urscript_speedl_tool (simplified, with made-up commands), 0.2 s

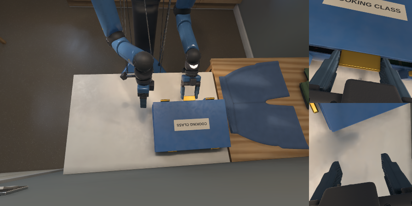R 0 726 259, 2 94 -35, -3 -35 -94, 70. L 259 821 316, 5 68 -73, -100 0 -7, 70. Base. Camera 947, 7 95 31, 100 -7 0

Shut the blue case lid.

right: speedl(in_tool([0.000, 0.000, 0.000, 0.00, 0.00, 0.00]), a=5)
right: rq_move(66)
left: speedl(in_tool([-0.029, -0.003, 0.021, 0.00, 0.00, 0.00]), a=5)
left: rq_move(82)
set_base([0.000, 0.000, 0.00])
